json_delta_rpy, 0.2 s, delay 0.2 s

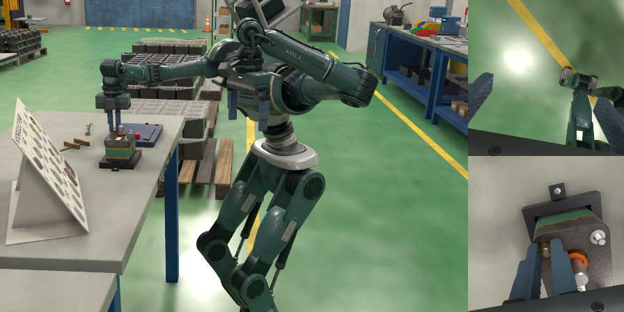R 487 -232 110, 0 0 -100, -87 50 0, 12. L 351 438 294, 0 1 -100, 12 -99 -1, 110. Base. Camera 970 1476 623, -46 -82 -33, -88 48 3

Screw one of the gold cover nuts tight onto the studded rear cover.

{"right": {"rotation": {"roll": 0.0, "pitch": 0.0, "yaw": -0.2}, "grip": 0.24}}
